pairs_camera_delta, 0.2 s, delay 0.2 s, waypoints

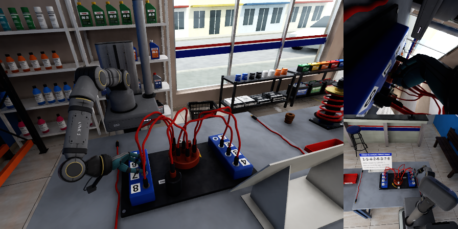R -106 189 584, 90 42 14, 10 -51 85, 9, tips 12 26 104, 19 47 104, 3 49 105. Base. Camera 531, -5 -87 -48

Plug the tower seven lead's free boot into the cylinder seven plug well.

position x=+1 y=+8 z=+2 rotation rx=+6.4 ry=+0.1 rz=-0.8 grip=-9 thumb thumb_x=+3 thumb_y=+26 thumb_z=-11 index index_x=-2 index_y=-13 index_z=-6 middle middle_x=+1 middle_y=-10 middle_z=-5 | base forward=+0 left=+0 turn_left=+0.0
